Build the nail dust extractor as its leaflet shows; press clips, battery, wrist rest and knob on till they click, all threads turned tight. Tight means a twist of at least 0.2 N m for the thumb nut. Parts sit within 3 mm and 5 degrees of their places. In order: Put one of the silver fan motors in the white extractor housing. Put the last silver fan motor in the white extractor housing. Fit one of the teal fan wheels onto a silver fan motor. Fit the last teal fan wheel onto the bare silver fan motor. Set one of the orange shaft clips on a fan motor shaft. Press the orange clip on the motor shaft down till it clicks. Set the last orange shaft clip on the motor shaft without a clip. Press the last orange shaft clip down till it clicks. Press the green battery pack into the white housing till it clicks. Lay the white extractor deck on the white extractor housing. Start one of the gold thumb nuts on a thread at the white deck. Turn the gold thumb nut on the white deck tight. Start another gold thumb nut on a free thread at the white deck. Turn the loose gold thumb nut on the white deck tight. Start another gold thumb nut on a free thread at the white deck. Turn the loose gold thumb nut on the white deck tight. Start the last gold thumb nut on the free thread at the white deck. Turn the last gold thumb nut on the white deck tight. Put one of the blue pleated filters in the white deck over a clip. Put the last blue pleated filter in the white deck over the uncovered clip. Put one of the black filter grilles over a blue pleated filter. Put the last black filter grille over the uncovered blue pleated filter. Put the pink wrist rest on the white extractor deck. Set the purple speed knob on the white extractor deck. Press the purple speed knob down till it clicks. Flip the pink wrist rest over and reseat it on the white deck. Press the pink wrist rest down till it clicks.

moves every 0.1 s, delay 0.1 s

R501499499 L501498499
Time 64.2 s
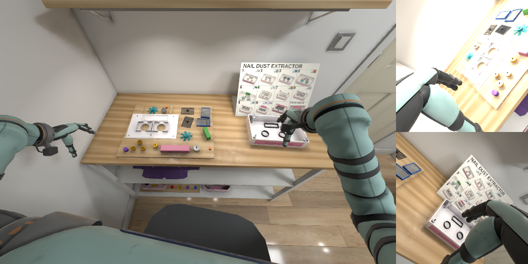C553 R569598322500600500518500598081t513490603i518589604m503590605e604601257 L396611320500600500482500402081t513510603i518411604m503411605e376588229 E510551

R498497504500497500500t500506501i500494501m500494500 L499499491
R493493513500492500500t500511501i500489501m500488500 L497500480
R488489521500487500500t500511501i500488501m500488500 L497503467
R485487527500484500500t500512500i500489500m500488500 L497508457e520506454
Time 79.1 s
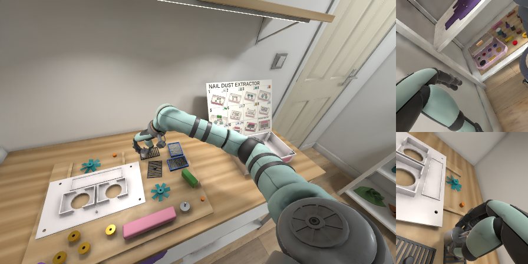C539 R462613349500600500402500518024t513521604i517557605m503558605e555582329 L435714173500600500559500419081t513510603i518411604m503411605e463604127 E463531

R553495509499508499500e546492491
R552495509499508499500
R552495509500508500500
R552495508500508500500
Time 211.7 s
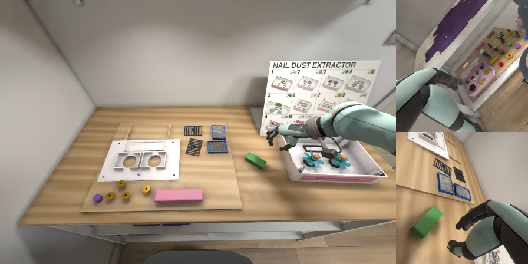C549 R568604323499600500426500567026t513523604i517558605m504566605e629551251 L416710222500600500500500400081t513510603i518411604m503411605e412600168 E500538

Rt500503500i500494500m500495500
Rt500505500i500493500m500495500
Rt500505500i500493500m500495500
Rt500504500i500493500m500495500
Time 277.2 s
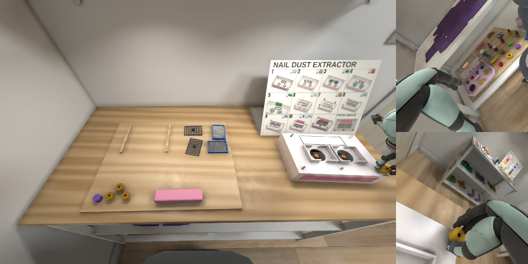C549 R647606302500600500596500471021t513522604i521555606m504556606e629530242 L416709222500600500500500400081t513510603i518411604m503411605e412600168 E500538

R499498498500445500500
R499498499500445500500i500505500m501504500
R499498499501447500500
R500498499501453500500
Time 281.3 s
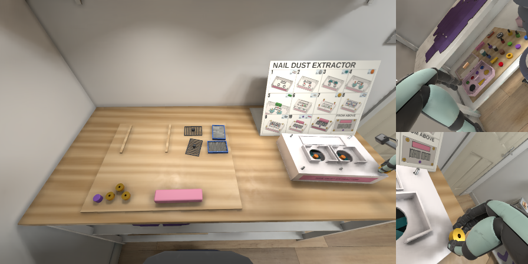C549 R647607303500600501595500531016t513525604i520553605m505555605e630527227 L416710222500600500500500400081t513510603i518411604m503411605e412600168 E500538

R499499498499547500500
R498498498499533499500
R498498498499521500500
R498498498499516500500
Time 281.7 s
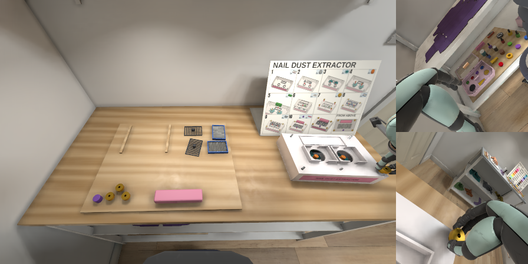C549 R647607303500600501596500473016t514524604i520553605m505554605e629530240 L416710222500600500500500400081t513510603i518411604m503411605e412600168 E500538

R498498498499515500500
R498499498500515500500e496499513
R497500499500515501500e493492516
R498498499500511501500e492488515
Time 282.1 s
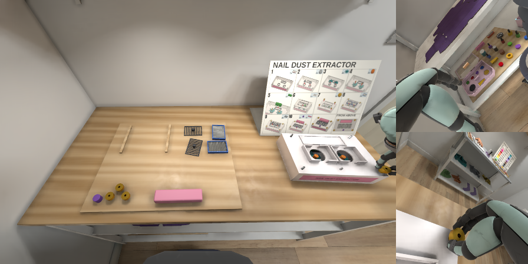C549 R647607303500600500588500452016t514524604i520553605m505554605e628531246 L416709222500600500500500400081t513510603i518411604m503411605e412600168 E500538

R498498498499505500500
R498498498
hold
Rt499511497
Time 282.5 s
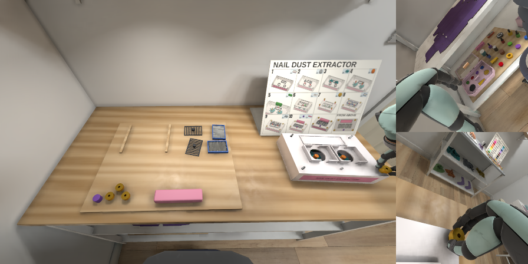C549 R647606302500600500584499445016t514524604i520553605m505554605e626528250 L416709222500600500500500400081t513510603i518411604m503411605e412600168 E500538

Rt499505499i499496499m500497499
R498498499500498501500t500500499i500501500m500501500
R498498499500497501500t500499500
R498498499500496500500t500499500i500502500m500502500
R498498499500482500500t500498500i500502500m500502500
R499499499501462500500t500497500i500503500m500503500
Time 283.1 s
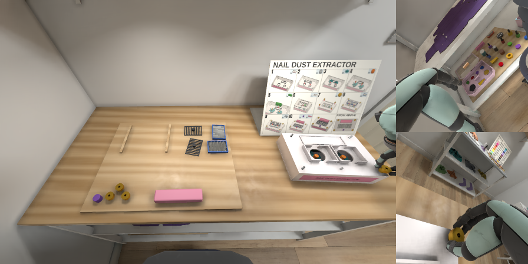C549 R647606303500600500586500448020t514523604i521555606m505556606e626528249 L416709222500600500500500400081t513510603i518411604m503411605e412600168 E500538

R499498498501449500500t499495501i500508500m500506500
R499498498500446500500i499507500
R499498499500445500500i499504500m500503500
R499498499501445501500t499498500
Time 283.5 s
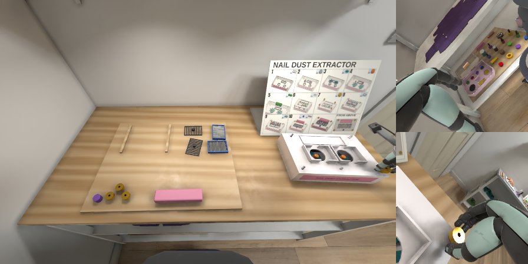C549 R646606303500600500599500514031t514518605i521562606m505561606e630528233 L416709222500600500500500400081t513510603i518411604m503411605e412600168 E500538

R500498499501447501500e499501462
R500498499500450500500
R499498499501454500500
R500498499501459501500
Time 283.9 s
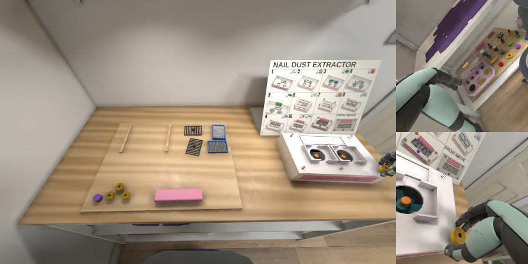C549 R646606303500600499560501580033t513517605i520562606m505562606e630528219 L416709222500600500500500400081t513510603i518411604m503411605e412600168 E500538

R501498500501464500500
R501498500501466500500
R501498500500462500500
R499498500500457500500
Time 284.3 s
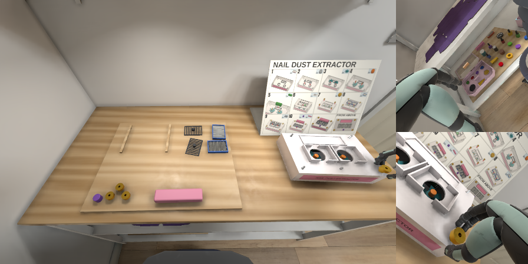C549 R646607302500600499507501600033t513516605i520562606m505562606e630529217 L416709222500600500500500400081t513510603i518411604m503411605e412600168 E500538

R498497501502467500500
R499496501502485500500
hold
hold
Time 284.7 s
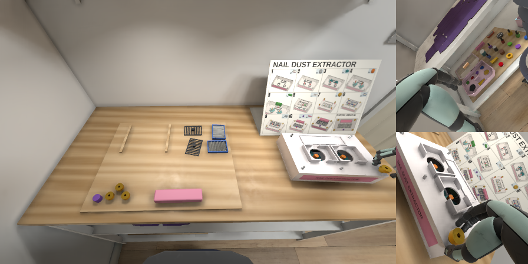C549 R646606302500600500463500593033t513516605i520562606m505562606e631531222 L416709222500600500500500400081t513510603i518411604m503411605e412600168 E500538

Rt500501500i500499500m500499500
Rt500506500i500494500m500494500
hold
Rt500505500i500494500m500494500
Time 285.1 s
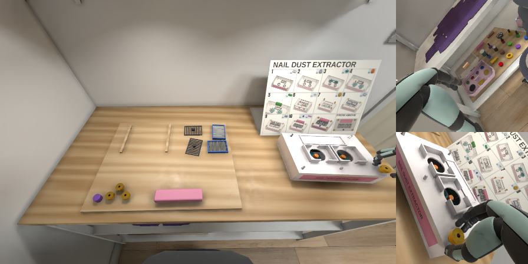C549 R647606303500600500462500593030t513518605i520561606m505561606e631531222 L416709222500600500500500400081t513510603i518411604m503411605e412600168 E500538

Rt500505500i500494500m500494500
Rt500499500i500494500m500494500
Rt500499500i500494500m500497500
Rt500505499i500497499m500498499
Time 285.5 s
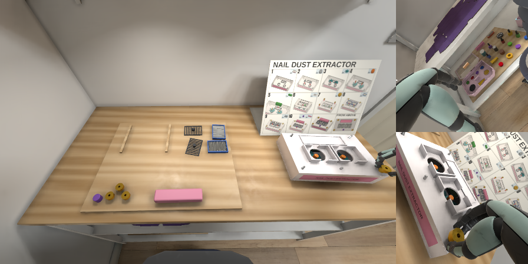C549 R647606303500600500463500593020t513522605i520554606m505554606e631531222 L416709222500600500500500400081t513510603i518411604m503411605e412600168 E500538

Rt501512497i499497498m500496497
Rt501517496i499495498m500494497
R499498499t501515496i499494498
R499499499499512500500i499493498m500493497
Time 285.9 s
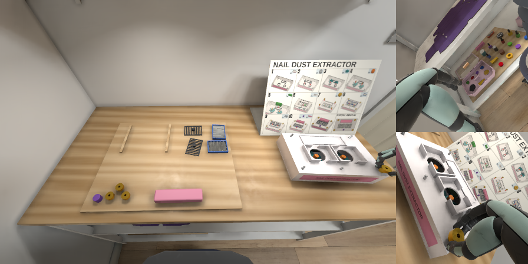C549 R647606303500600500463500593018t513523604i520553605m505553605e631531222 L416709222500600500500500400081t513510603i518411604m503411605e412600168 E500538

R499499499499530500500i499492498
R499498499500540500500t501512497i499494498
R499498499501538500500t501513496i499493498
R499498499501534500500t502513496
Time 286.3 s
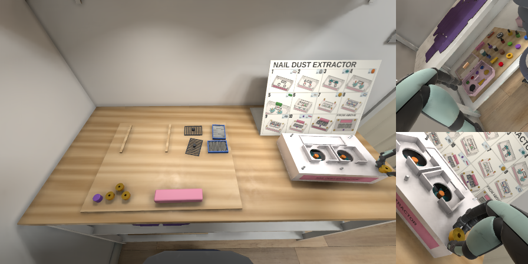C549 R647606302500600499499501600017t512524604i520553605m505554605e630529218 L416709222500600500500500400081t513510603i518411604m503411605e412600168 E500538

R498499499500533500500
R498499499500537500500m500492497
R499498499500541500500
R499498499500545499500
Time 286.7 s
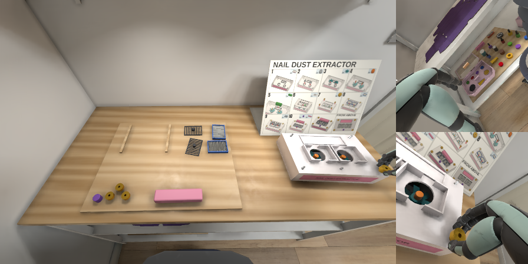C549 R646607302499600499549501587016t512525604i521553605m505555605e629526218 L416709222500600500500500400081t513510603i518411604m503411605e412600168 E500538

R499498499500550499500
R499498499500553499500
R499499499500554500500
R499499499499554500500
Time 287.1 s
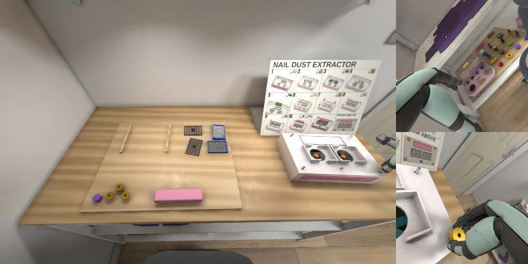C549 R646606303499600501595500531017t513525604i521553605m506555605e630527229 L416709222500600500500500400081t513510603i518411604m503411605e412600168 E500538

R499498499499554500500e494505543
R498498499499543499500
R498498499499522499500
hold
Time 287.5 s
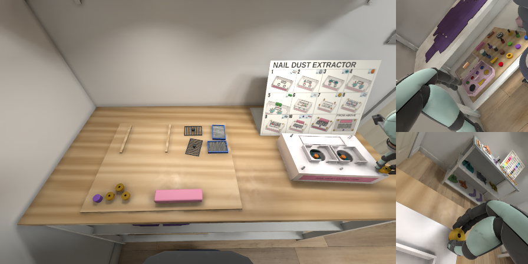C549 R647607303500600501591500458017t513524604i521553605m506554605e628530245 L416710222500600500500500400081t513510603i518411604m503411605e412600168 E500538

hold
Rt502510497i498494498m499493497
R498498498499498500500t501504499i499498499m500497499
R498498498499497500500t500499500i500501500m500501500
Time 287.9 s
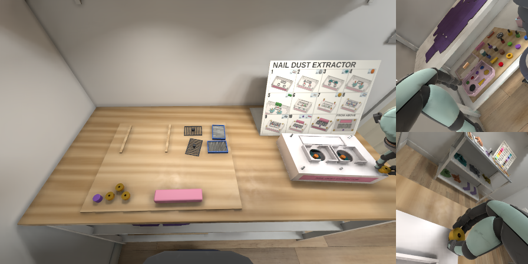C549 R646607303500600501589500453017t513524604i521553605m506554605e628530247 L416710222500600500500500400081t513510603i518411604m503411605e412600168 E500538

R498498499500493500500t499499500
R499498499500475501500t499498500i500501500m500502500
R500498499500457501500t499498500i500502500m500502500
R499498498501449500500t499495500i500506500m500505500
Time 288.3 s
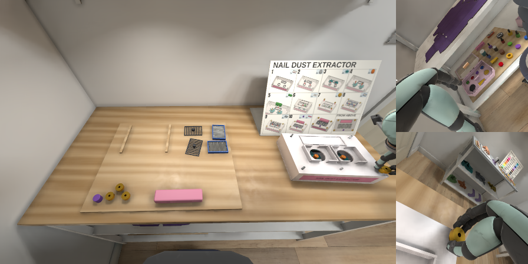C549 R647607303500600500596500471021t514523604i521555606m506556606e629530242 L416710222500600500500500400081t513510603i518411604m503411605e412600168 E500538

R499498499501448500500t500494500i500508500m500506500
R499498499500447500500t500496500i499506500m500504500
R499498499500448500500i499502500
R500498499501452500500
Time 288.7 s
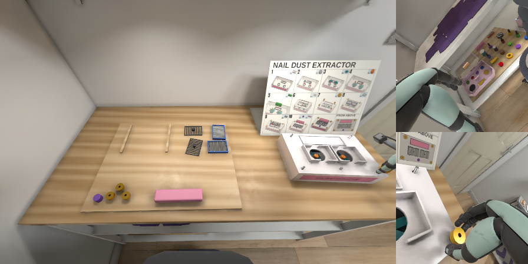C549 R646607303500600499588501547032t513517604i521562606m506562606e630527227 L416710222500600500500500400081t513510603i518411604m503411605e412600168 E500538

R500498499501455501500
R500498499500460501500e499500489
R501498500501465500500
R501498500501468500500
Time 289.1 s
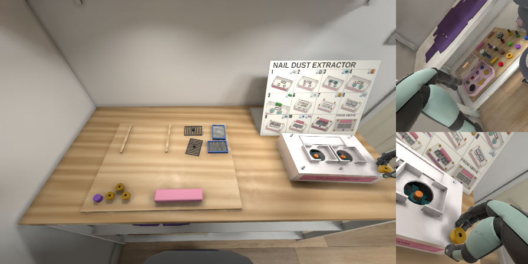C549 R646607302500600499539501592033t513517604i520562606m506562606e629525219 L416710222500600500500500400081t513510603i518411604m503411605e412600168 E500538

R501498499500467499500
R500498500500462500500
R499498500501459501500
R498497501502470500500
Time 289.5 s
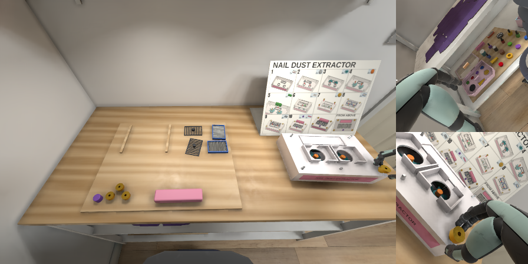C549 R647607302500600499489501599033t513517604i520562606m506562606e630529220 L416710222500600500500500400081t513510603i518411604m503411605e412600168 E500538

hold
R498497500500498500500
hold
Rt500502501i500497500m499497500
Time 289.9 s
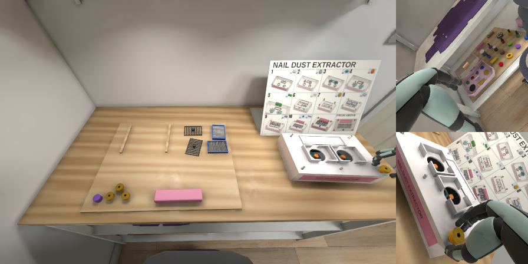C549 R647607303500600500463500593033t513517604i520562606m506562606e630530223 L416710222500600500500500400081t513510603i518411604m503411605e412600168 E500538

Rt500505501i500494500m499494500
Rt500505500i500494500
Rt500506500i500494500m500494500
Rt500506500i500494500m500494500
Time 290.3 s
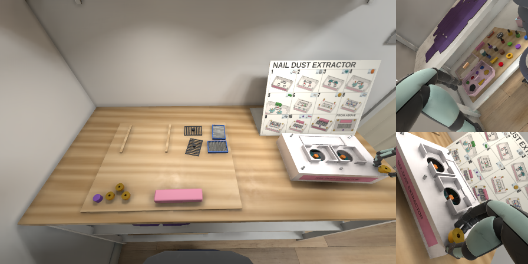C549 R647607303500600500463500593024t513520605i520557606m505558606e630530224 L416710222500600500500500400081t513510603i518411604m503411605e412600168 E500538

Rt500501500i500494500m500494500
Rt500502499i500497499m500499499
Rt500508498i500497499m500497498
Rt501514496i499495498m500496497
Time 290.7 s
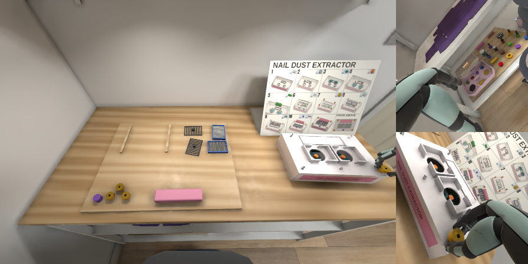C549 R646607303500600500463500593020t513521605i520553606m505553606e630530224 L416710222500600500500500400081t513510603i518411604m503411605e412600168 E500538

Rt501517495i499493498m500494497
R499498499500501500500
R499498499499515500500m500493498
R500499499499533500500
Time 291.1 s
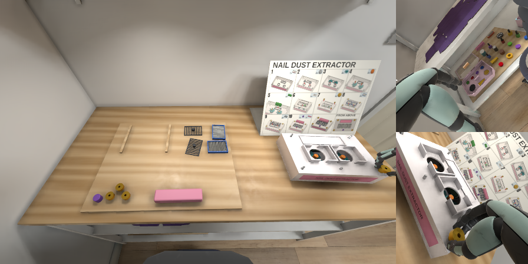C549 R646607303500600500467500594017t513524604i520553606m505554605e630530224 L416710222500600500500500400081t513510603i518411604m503411605e412600168 E500538

R500498499500539499500
R499498499501535500500
R499498500501532501500
R499499499500531500500
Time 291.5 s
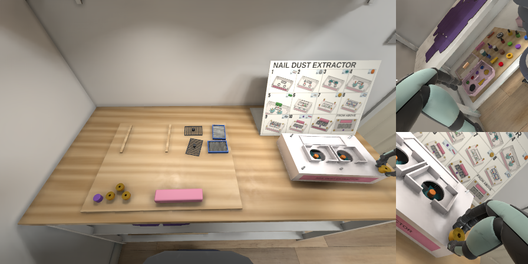C549 R647607303499600499519501598017t512524604i521553606m506554606e629526219 L416710222500600500500500400081t513510603i518411604m503411605e412600168 E500538

R499499499500535500500
R499498499500539500500t503514497m499492497
R499498500500543499500
R500498500500548499500
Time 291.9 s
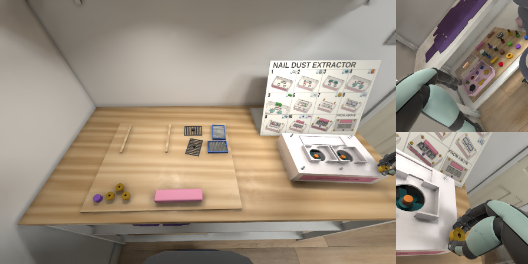C549 R646607303499600500568501574017t512524604i521553606m505555606e629524221 L416710222500600500500500400081t513510603i518411604m503411605e412600168 E500538

R500499499500551500500
R499499499499552500500
R499499499499552500500
R499499499499552500500e496509540
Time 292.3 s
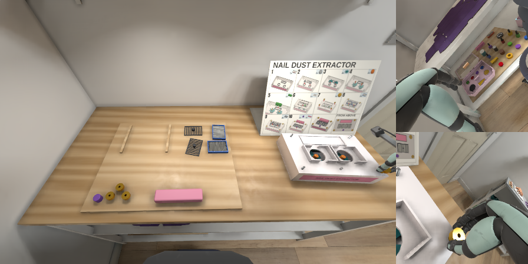C549 R647607303499600501600501506017t513524605i521553606m505554606e630528232 L416710222500600500500500400081t513510603i518411604m503411605e412600168 E500538

R499498499499540499500
R499498499498520499500
hold
hold
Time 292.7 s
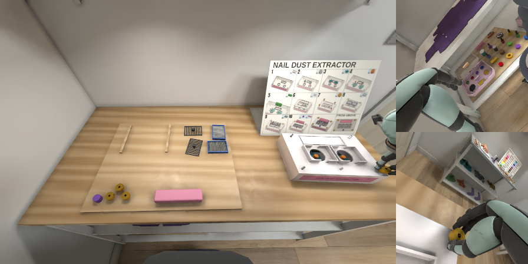C549 R647607303500600501592500461016t513524605i521553606m505554605e629531244 L416710222500600500500500400081t513510603i518411604m503411605e412600168 E500538

R499498499500499500500t502510497i499494498m500494498
R499498499500498500500t500504499i499498499m500498499
R499498499500497500500t500499500i500501500m500501500
R499498499500493500500t500499500i500501500
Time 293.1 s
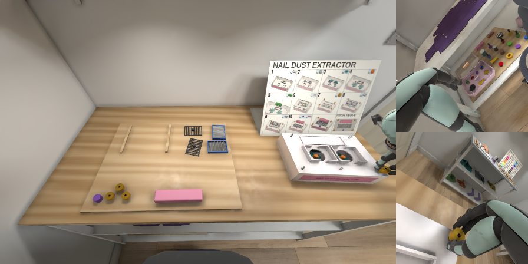C549 R647607303500600500593500463018t513523605i520553606m505554606e629531244 L416710222500600500500500400081t513510603i518411604m503411605e412600168 E500538

R499498499500476500500t500498500i500502500m500502500
R499498499500459500500t500498500i500502500m500502500
R499498498501451500500t499495500i500506500m500506500
R499498499501449500500t499494500i500508500m500507500
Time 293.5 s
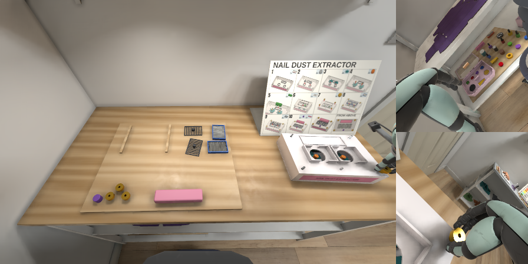C549 R647607303500600500600500505023t513521605i521556606m505557606e630529237 L416710222500600500500500400081t513510603i518411604m503411605e412600168 E500538

R499498499500449500500i500506500m500505500
R499497499500450500500t500498500i499502500m500502500
R499498499501454501500
R500498499501458501500
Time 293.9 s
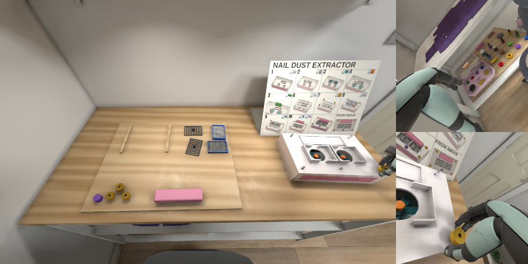C549 R646607303500600499569501572034t513516605i520562606m505563606e629525223 L416710222500600500500500400081t513510603i518411604m503411605e412600168 E500538

R500497499501462500500
R501497500501466500500
R502497500501470500500e502507497
R501498500500470499500
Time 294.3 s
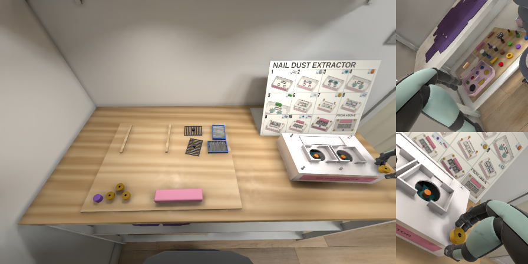C549 R647607302500600499521501598033t513516605i520562606m505563606e629524220 L416710222500600500500500400081t513510603i518411604m503411605e412600168 E500538

R499499500500464500500
R498498500500458500500
R498496501501468500500
hold
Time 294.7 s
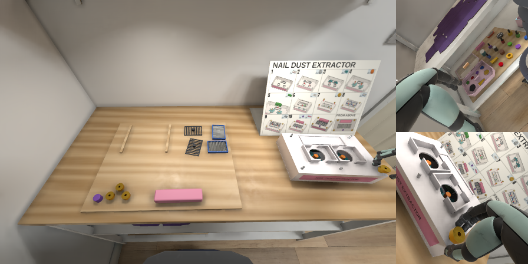C549 R647607303500600500468501595033t513516605i520562606m505563606e630529222 L416710222500600500500500400081t513510603i518411604m503411605e412600168 E500538

R498498500500497500500
hold
hold
Rt500504500i500498500m500498500
Rt500507500i500494500m500494500
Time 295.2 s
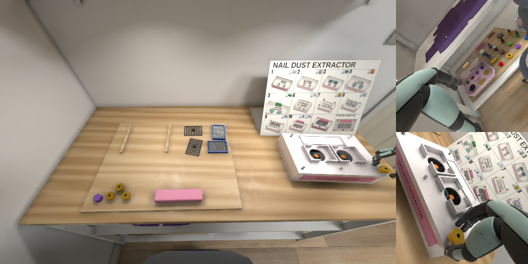C549 R647607303500600500462500593033t513516605i520562606m505563606e630529225 L416710222500600500500500400081t513510603i518411604m503411605e412600168 E500538

Rt500508500i500494500
Rt500507499i500493499m500494499
Rt500501499i500493499m500494499
Rm500494500
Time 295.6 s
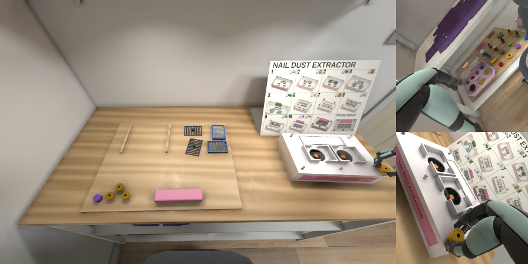C549 R647607303500600500462500593021t513522605i520556606m505557606e630529224 L416710222500600500500500400081t513510603i518411604m503411605e412600168 E500538

Ri501500500m501498500
Rt500507498i500499499m500500499
Rt501513497i499497499m500498498
Rt501515497i499495499m500497498
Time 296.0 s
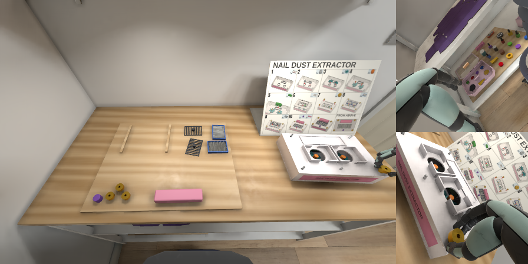C549 R647607303500600500462500593020t513521604i520554605m505554605e630529224 L416710222500600500500500400081t513510603i518411604m503411605e412600168 E500538

R499497500500501500500t501513497i499495499m500496498
R499498500500513500500m500495498
R499499499500530500500i499494498
R500498499500539499500
